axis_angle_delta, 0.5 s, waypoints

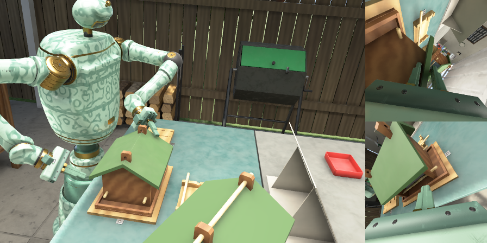R 266 -406 958, 74 40 -54, 6 -84 -54, 0. L 427 -148 1022, 71 -62 -34, 49 10 86, 26. Base. Camera 831 -1139 1608, -25 87 -43, 95 31 6

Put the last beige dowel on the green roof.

right position: 0.3 -0.8 0.0; rotation: 0.02 0.01 -1.00 5.2
left position: -2.7 3.0 1.2; rotation: -0.45 0.89 -0.05 0.4; gripper: 3.0
base: 0.0 0.0 0.0
